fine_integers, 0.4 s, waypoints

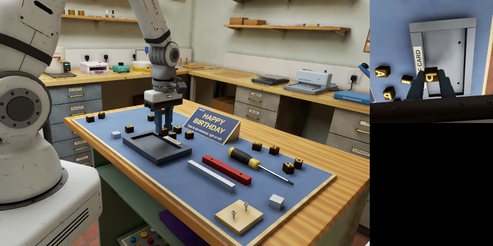R 444 -132 73, 0 -1 -100, -87 49 -1, 25. Base. Camera -251 -420 360, 90 28 -33, 32 -95 5
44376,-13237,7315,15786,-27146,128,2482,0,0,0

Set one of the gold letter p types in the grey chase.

44385,-13139,4987,15701,-27152,54,1896,6,0,0
